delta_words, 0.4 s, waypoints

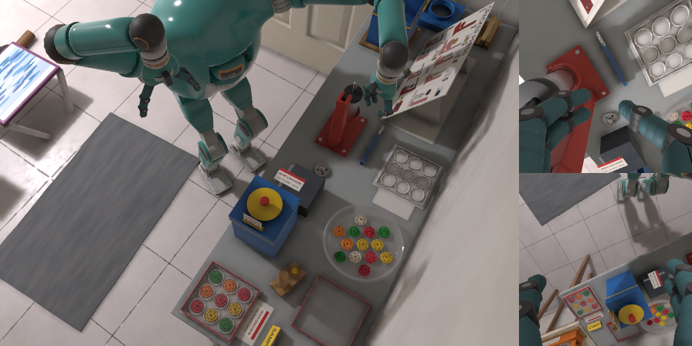R -249 993 695, 0 100 0, 82 0 57, 126, tips 0 -75 146, 12 74 147, -12 74 147. L 317 1208 802, 0 100 1, 42 1 -91, 30, tips 0 23 144, 12 -24 146, -12 -24 146. Base. Camera 1440, -2 90 44, 100 2 0

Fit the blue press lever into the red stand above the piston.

R right 0 L right 17 down 132 near 25 ccw 28 open 3t500503501i500500501m500500501
